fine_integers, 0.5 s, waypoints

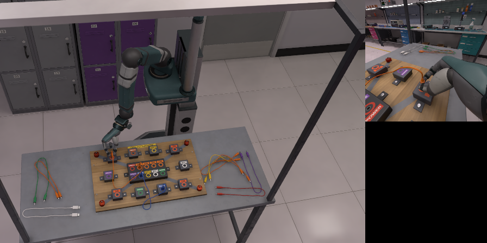R 392 401 66, -5 66 -75, 99 10 3, 0, tips 16 36 124, 18 57 125, 7 45 63. Base. Camera 459 1627 1846, -22 -60 -77, -97 22 10
39184,40087,6569,-16940,-18994,-6648,0,1565,3622,12384,1760,5749,12510,678,4485,6308,0,0,0

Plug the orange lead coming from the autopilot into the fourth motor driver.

39141,40268,6220,-17063,-18999,-6444,0,1761,5024,11883,1816,4392,11902,671,4486,6383,-4,0,-1
